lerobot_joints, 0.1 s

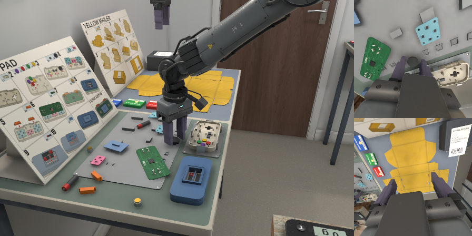R joints -9 -7 13 111 -25 -102 10, 370 -268 257, 0 0 -100, 0 -100 0, 94. L joints -26 11 -14 86 -6 -57 -12, 195 221 21, 0 0 -100, -56 -83 0, 39. Torso joints 743. Base. Camera 9 964 470, 21 -87 -45, -97 -24 0
{"right_j1.pos": -8.5, "right_j2.pos": -7.4, "right_j3.pos": 13.4, "right_j4.pos": 111.1, "right_j5.pos": -25.2, "right_j6.pos": -102.2, "right_j7.pos": 10.4, "right_grip.pos": 100, "left_j1.pos": -26.3, "left_j2.pos": 10.9, "left_j3.pos": -14.1, "left_j4.pos": 85.7, "left_j5.pos": -5.6, "left_j6.pos": -57.3, "left_j7.pos": -12.2, "left_grip.pos": 42, "t1.pos": 743.4, "forward.pos": 0.0, "left.pos": 0.0, "turn_left.pos": 0.0}

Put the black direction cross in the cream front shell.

{"right_j1.pos": -8.5, "right_j2.pos": -7.4, "right_j3.pos": 13.4, "right_j4.pos": 111.1, "right_j5.pos": -25.2, "right_j6.pos": -102.2, "right_j7.pos": 10.4, "right_grip.pos": 100, "left_j1.pos": -26.3, "left_j2.pos": 10.9, "left_j3.pos": -14.1, "left_j4.pos": 85.7, "left_j5.pos": -5.6, "left_j6.pos": -57.4, "left_j7.pos": -12.2, "left_grip.pos": 38, "t1.pos": 743.4, "forward.pos": 0.0, "left.pos": 0.0, "turn_left.pos": 0.0}
